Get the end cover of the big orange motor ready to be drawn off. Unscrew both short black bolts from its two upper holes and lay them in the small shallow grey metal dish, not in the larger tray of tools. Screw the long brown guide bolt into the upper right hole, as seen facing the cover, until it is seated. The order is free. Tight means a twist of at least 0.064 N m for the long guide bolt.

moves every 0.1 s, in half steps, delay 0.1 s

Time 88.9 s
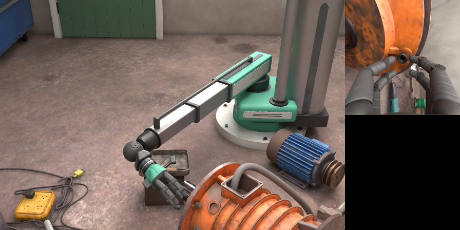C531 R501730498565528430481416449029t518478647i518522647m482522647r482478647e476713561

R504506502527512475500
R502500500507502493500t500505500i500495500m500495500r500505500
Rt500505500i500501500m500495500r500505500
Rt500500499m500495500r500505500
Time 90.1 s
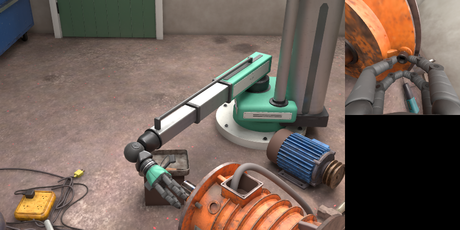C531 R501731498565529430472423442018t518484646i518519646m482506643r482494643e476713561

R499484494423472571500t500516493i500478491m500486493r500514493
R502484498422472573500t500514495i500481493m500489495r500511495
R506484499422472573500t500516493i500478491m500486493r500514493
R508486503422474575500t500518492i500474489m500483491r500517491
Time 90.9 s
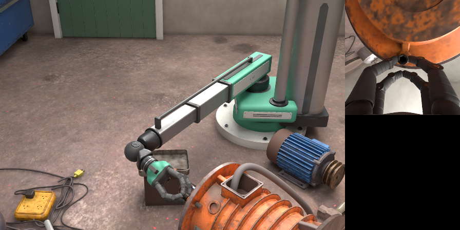C531 R503724498567518428569448551016t519486646i518517645m482505643r482495643e477713561

R506498503471492529500t501499500i500499500m500500501r500500501
R502500502493498509500t501497501i500501500m500502500r500498500
Rt500497501i500502500m500503500r500497500
Rt500497500i500503499m500503499r500497499
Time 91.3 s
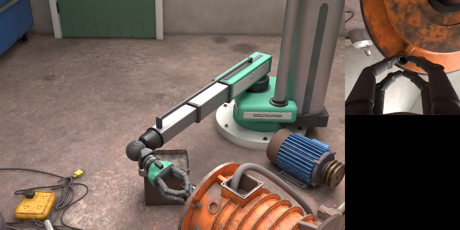C531 R504724498567517428574474563021t519483647i518520646m482507644r482493644e478713563

Rt499495500i500506500m500510501r500491501
Ri500506500m500511502r500489502
Ri500503501m500511503r500489503
Ri500499501m500507502
Ri500497501m500505502r500495502
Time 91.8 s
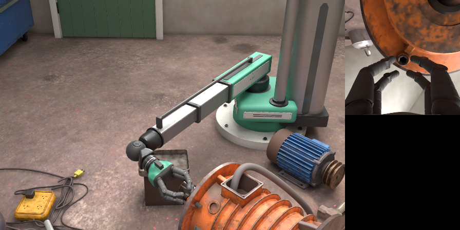C531 R504724498567517428574474563031t518478647i518525646m482517645r482483645e478713562

R498502498518504484500m500505501
R491504495549512452500m500506501
R487508493571518432500m500505501r500499500
R487510493578522427500m500502501
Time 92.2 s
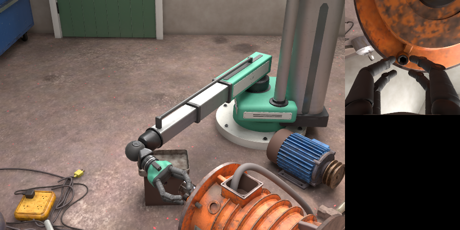C531 R503724498567518428570452553028t518478647i518522647m482522646r482478647e477713562

R491512495578522427500m500499500
R494516497578524427500
R494518501579526429500
R496516504579528429500
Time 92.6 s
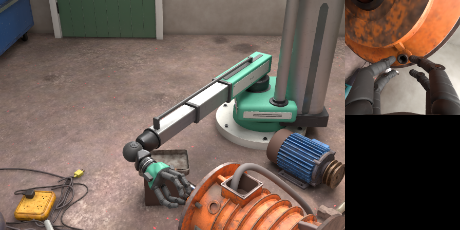C531 R501727497566523429532405499028t518478647i518522647m482523647r482478647e475713560

R500514504581528429500
R506514503579530429500
R508510503560524445500
R504506502529512473500
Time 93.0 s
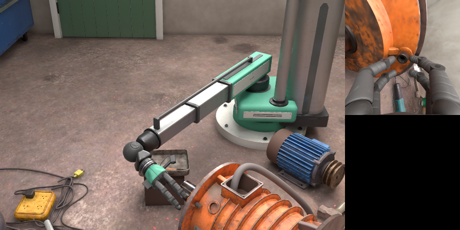C531 R501731498565529430474421444028t518478647i518522647m482523647r482478647e476713561

hold
hold
Rt500498501i500501500
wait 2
Rt500504500i500495500m500495500r500505500
Rt500505500
Rt500505500m500495500r500505500
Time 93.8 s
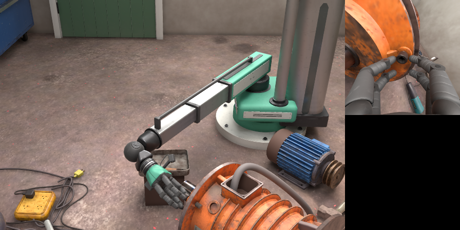C531 R501731498565530430462433436026t518479647i518521647m482522647r482478647e476713561

Rt501500500i500501500m500495500r500506500
Ri500501500m500495500r500505500
Rm500495500r500506500
Rm500495500r500505500
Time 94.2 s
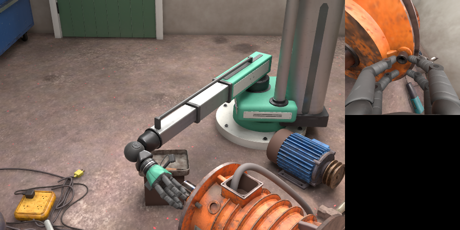C531 R501731498565530430462433436022t519481647i518519647m482516647r482485647e477713561

Rt499505498i500494498m500494498r500506497
Rt499515494i500480492m500482491r500518491
Rt499523489i500468484m500472483r500528483
R498498498482492516500t500522490m500476486
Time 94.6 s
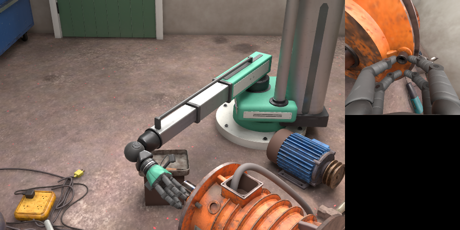C531 R502731498565530430463433436020t518483646i518518646m482508644r482493644e477713561

R497492494451480546500t500523489i500469484m500477486r500523486
R497488494429472564500t500524488i500468483m500476485r500524485
R499486494421470571500
R500486496420472573500
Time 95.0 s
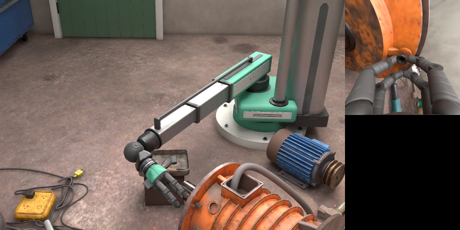C531 R501729497566527429493409458018t519483646i518517645m482506643r482496643e476713560

R502486500422474573500
R504488504422474573500
R507488505420476575500
R509490507420478575500
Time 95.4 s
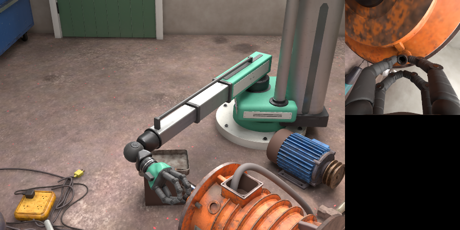C531 R502726497567521428547414518017t519484646i518517645m482506643r482496643e476713560

R511494509422478577500
R509496507440484559500t500512495i500482493m500487493r500513493
R505500506471492529500t500499501i500499500m500499500r500501500
Rt500498500i500501499m500501500r500499500
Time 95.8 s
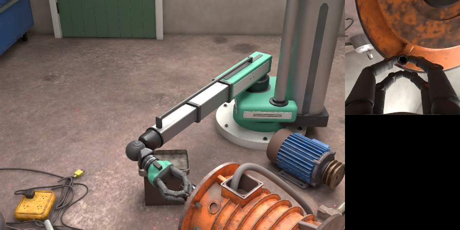C531 R504723498567518428573470561017t519485645i518518646m482506643r482496643e478713562

Rt500497500i500502499m500502500r500497500
Rt500496500i500502500m500503500r500497500
Rt500496500i500503500m500503500r500497500
Rt500498500m500503500
Rm500504500r500496500
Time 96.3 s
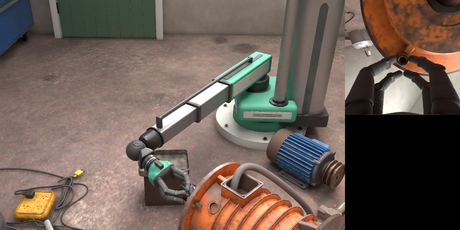C531 R504724498567518428574474563025t519480646i518521646m482510644r482492644e478713562

Ri500499501m500508502r500490502
Rt499499500m500509502r500489502
R496502498516504482500t499499500i500499500m500508502r500491502
R489504495549514452500t499499501m500506502r500494502
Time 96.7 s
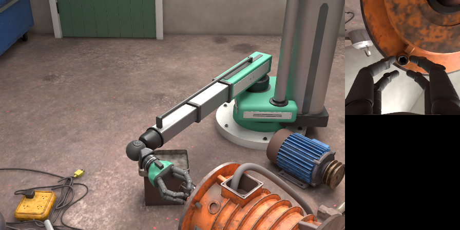C531 R504724498567518428573472562027t519479646i518522647m482517645r482483645e478713562

R487508493571520432500r500497501
R487510495576522425500
R489514495578522427500i500501501r500499500
R494516497578522427500
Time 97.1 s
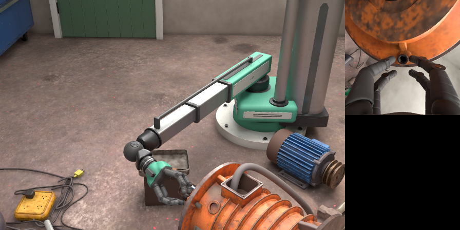C531 R501726497566521428550416522028t518478647i518522646m482522647r482479646e476713561

R496516500578526427500
R498518504581528429500
R500514504579528429500
R506512503579530429500
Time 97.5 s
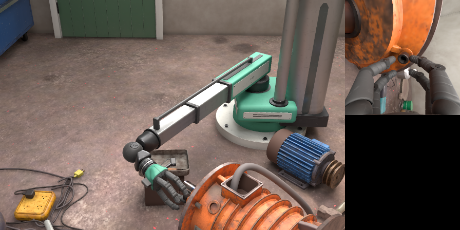C531 R501730498566526429496408461029t518478647i518523647m482522647r482478646e475713561

R508510503560524445500t500505500i500494500m500494500r500505500
R504504502529512475500
Rt500505500i500495500
R500502498500500500500t501500500i500500499m500494500r500505500
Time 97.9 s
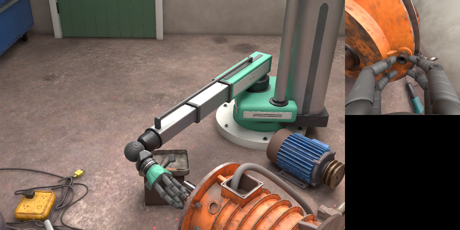C531 R501731498565530430462433436022t518481647i518519647m482517647r482482646e477713561

Rm500494499r500505500
hold
Rm500496500r500505500
Rt500506498i500493498m500494497r500506497
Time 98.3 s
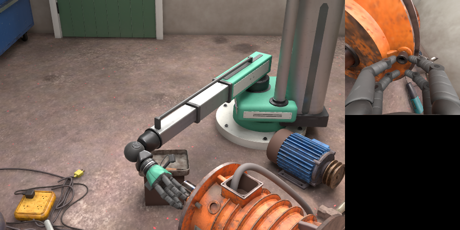C531 R501731498565530430463433436023t519481647i518520646m482512646r482487646e477713561

Rt500515494i500480492m500481491r500518491
Rt499524489i500468485m500471483r500528483
R500496498482494516500t499525488i500467483m500473483r500526484
R497492494451480544500t500522490i500470486m500478487r500523488
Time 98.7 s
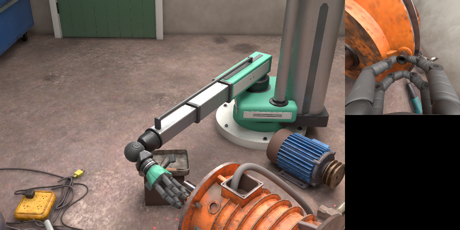C531 R502731498565530430464431437018t519483646i518517645m482504643r482494643e477713561

R497486494429472564500t500519492i500475489m500482490r500518491
R502484498421468571500t500520490i500473487m500479488r500521488
R506484501421470571500t500522489i500470484m500476485r500524485
R509484505422472573500i500468483m500475484r500526484
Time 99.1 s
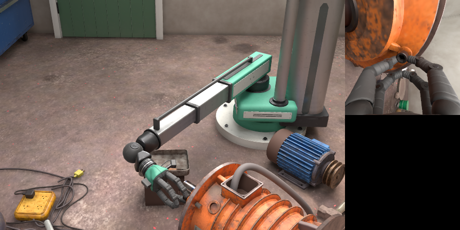C531 R500728496565525429515403480015t518485646i518516645m482504643r482494643e476713559

R511486511420472573500
R513490513420474575500
R516494514422476577500
R516498516422478579500
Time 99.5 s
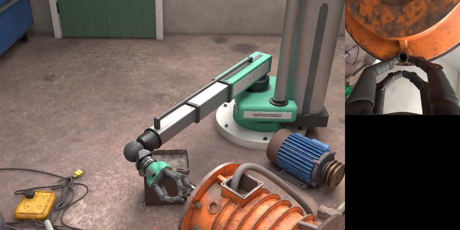C531 R502724496566519427562432539014t518487645i518517646m482504643r482494643e476713560

R514502515440482561500t500510496i500482493m500487493r500513493
R509508509471490531500t500499500i500499500m500499500r500501500
Rt501498500i500501499m500501500r500499500
Rt501497500i500501499m500502500r500498500
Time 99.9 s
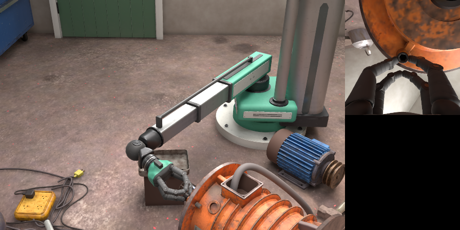C531 R504723498567517428574474562019t517485645i518520647m482505644r482493644e478713562

Rt501498500i500501499m500503500r500497500
Rt500496500i500504500m500510501r500491501
Rt500494501i500505501m500513502r500489502
Rt500494501i500503501m500512502r500490502
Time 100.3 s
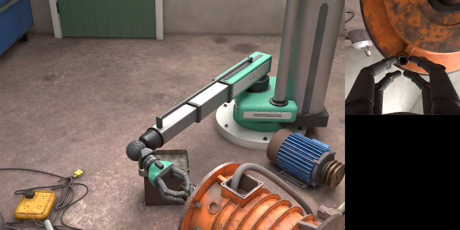C531 R504724498567518428574474563026t518481646i518522646m482511644r482488644e478713562

Rt500498501i500499501m500509502r500493502
Ri500498500m500508502r500496501
R496502498518504482500m500508502
R490506497549512452500m500508502
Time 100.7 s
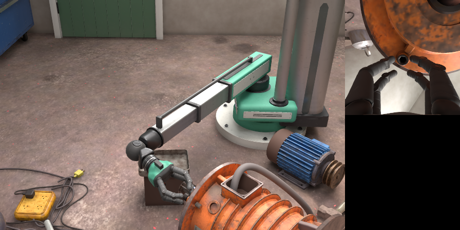C531 R504724498567518428573472562030t518477647i518523647m482519645r482479646e478713562

R487510493569520432500m500506502r500499500
R489512493576522427500m500502500
R491514495578522427500m500498500
R492514497580524427500m500497499
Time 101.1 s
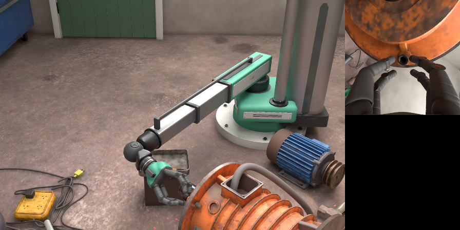C531 R502726497567521428550416522029t518478647i518523647m482525647r482478646e476713561

R494514501581526429500
R498516502579526429500
R502514504579528429500
R507516505579530429500
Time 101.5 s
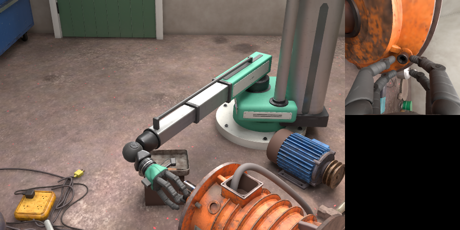C531 R501730497566527430496408462029t518478647i518523647m482523647r482478646e475713560

R506510503560524445500t500505500i500495500m500495500r500505500
R504506502527512473500t500505500
R502502500507504493500t500505500i500495500m500495500
Rt500505500i500499500m500495500r500505500
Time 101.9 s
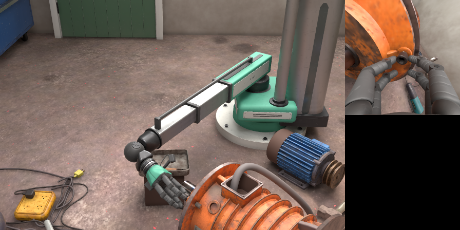C531 R502731498565529430462433436022t518482647i518520647m482519647r482482647e476713561

Rt501500500m500495500r500505500
Rt500499500m500495500r500505500
Rm500495500r500505500
Rt500506498i500494498m500495498r500505498
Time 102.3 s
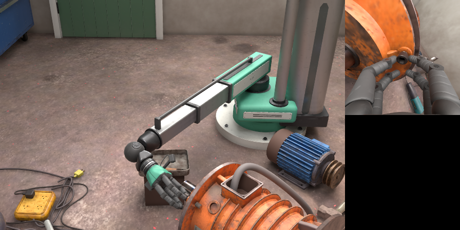C531 R501731498565530430462433436022t519482647i518520647m482514647r482487647e477713561

Rt500516494i500480492m500483492r500517492
Rt500524489i500468484m500473484r500527484
R500496498482492516500t500525487i500464481m500473483r500527483
R497490494451480546500
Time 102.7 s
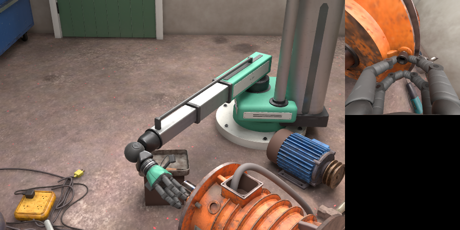C531 R502732498565530430464431437017t518485646i518518646m482505643r482495643e477713561

R497484494429472566500t500524488
R500482496421470571500i500466482
R502484500422470573500
R504484504420472575500
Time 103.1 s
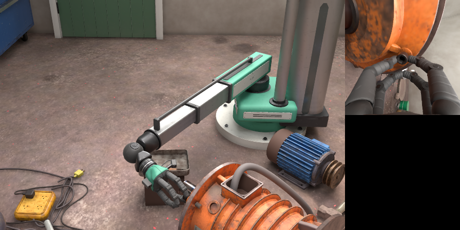C531 R501728496566524429514403480016t519485646i518517646m482505643r482495643e476713560

R509486505420474575500
R511488509420476575500
R511490511422476577500
R513494511422478577500
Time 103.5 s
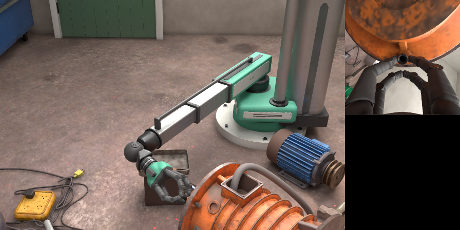C531 R502724497567519428561432539016t518486646i518518646m482505643r482495643e476713561

R511498509438484561500t500512495i500481493m500487494r500513494
R507502505469492532500t501500500i500500501m500499500r500501500
Rt500499500i500502501m500501500r500499500
Rt500498500i500503500m500502500r500498500
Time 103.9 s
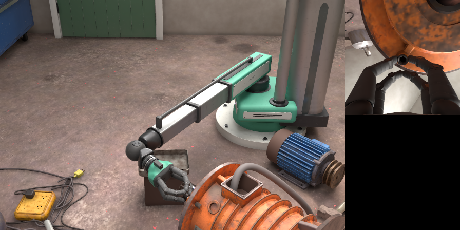C531 R504724499567517428573474563018t519484647i518518646m482506644r482494644e478713562

R502500498t500497499i500503499m500503499r500497499
Rt500494500i500505500m500509501r500490501
Rt500494500i500506500m500511502r500488502
Rt500497501i500503501m500511503r500489503
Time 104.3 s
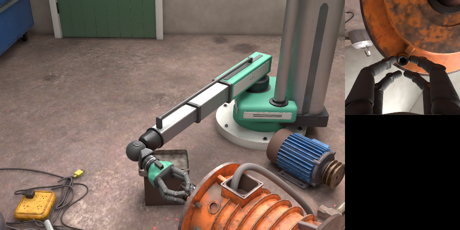C531 R504724498567517428573474563027t519480646i518523646m482512644r482488644e478713562

Rt500499500i500499500r500493502
Ri500497500m500506502r500496501
R498500498518504484500m500506502r500497501
R490504497549512452500m500507502
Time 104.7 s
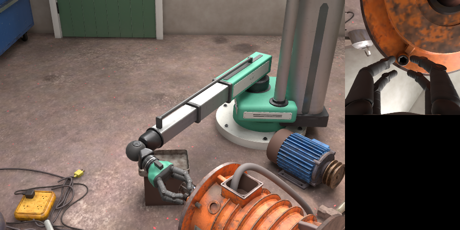C531 R504724498567518428573472562029t519478646i518523646m482519645r482480646e478713562

R485508496571520432500
R487512493576522427500m500502500
R491514495578524427500m500499500
R494516497578524427500
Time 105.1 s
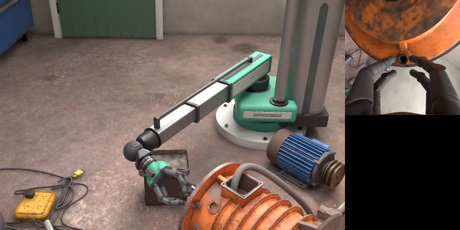C531 R501726497567521429550416522029t519478646i518522646m482524647r482478647e476713561

R496516500578526427500m500498500
R496516502578528427500
R500516504578528427500
R507516505577530429500
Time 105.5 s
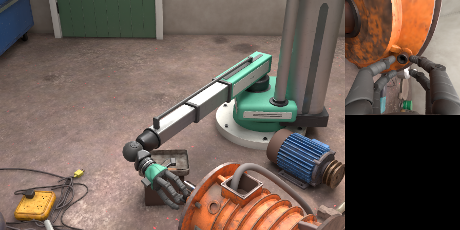C531 R500729498566527429496408461029t519478646i518522646m482522647r482478647e475713561

R508512503560524445500
R504504502529512473500
Rt500499501
hold
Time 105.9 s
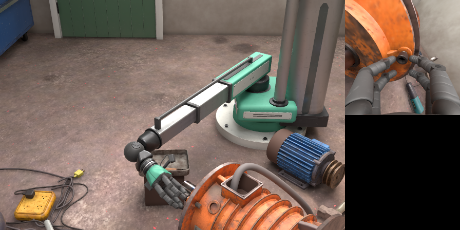C531 R501731498565530430462433436028t519479646i518522646m482522647r482478647e476713561

hold
hold
Rt500498501
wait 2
Rt500505500i500496500m500494500r500505500
hold
Rt500505500i500496500m500494500r500505500
Rt500501500i500501500m500494500r500505500
Ri500501500m500494500r500505500
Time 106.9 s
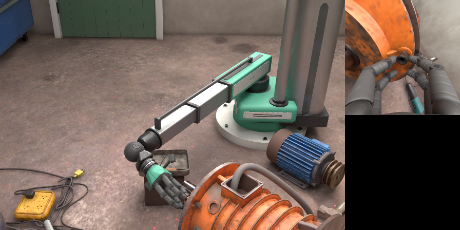C531 R502731498565530430462433436022t519482647i518520647m482517647r482482647e477713561

Rm500494500r500505500
Rt500502499i500499499m500498499r500501499
Rt500511496i500485495m500487494r500513494
Rt500520491i500473488m500476486r500524487
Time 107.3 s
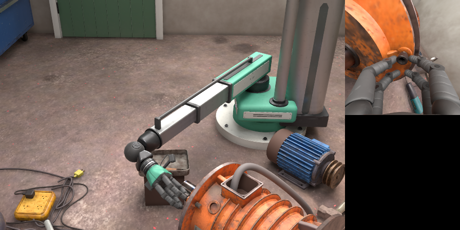C531 R502731498565530430462433436022t519482647i518521646m482511647r482487647e477713561

Rt500526487i500466482m500470480r500531481
R498498498484492516500i500467483m500475484r500525485
R497492494451480546500r500525485
R497488492429472566500
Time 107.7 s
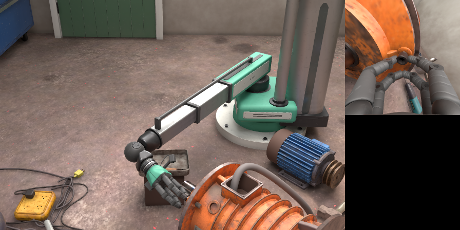C531 R502731498565529430467428439017t519485646i518518645m482504643r482494643e476713561

R497486492423470571500
R500484496422472573500
R504484500420474573500
R506486501422476573500
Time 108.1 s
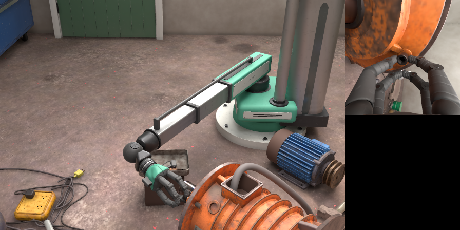C531 R501728496566524429522403488017t519485646i518518645m482504643r482494643e476713560

R507488505422476575500
R509490507422478575500
R511492509422478577500
R509494509440484561500t499512495i500482493m500487493r500513493
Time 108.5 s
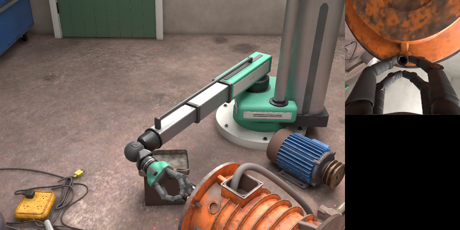C531 R503724497567519428566440545017t519486646i518518645m482504643r482494643e477713561

R505498506471492529500t500499500i500499500m500499500r500501500
Rt500498500i500501499m500501500r500499500
Rt500497500i500502500m500502500r500498500
Rt500497500i500503500m500503500r500497500
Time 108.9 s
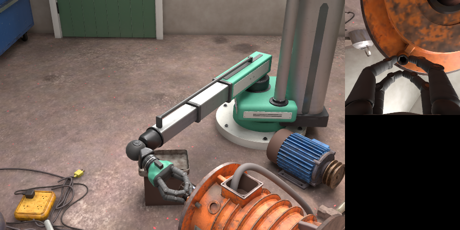C531 R504724498567518428574474562020t519484646i518520646m482506644r482493644e478713562

Rt500495500i500505500m500510501r500491501
Ri500505500m500512502r500489502
Ri500502500m500511502r500490502
Rt499499501i500499501m500508502r500493502
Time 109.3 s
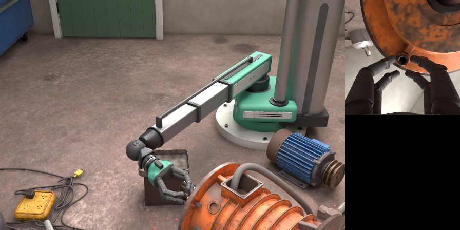C531 R504724498567518428574474562030t519478646i518525646m482515645r482484645e478713562

Ri500497501
R498502498516504482500m500504501r500497501
R492506497549512452500m500504502
R485510494571520432500
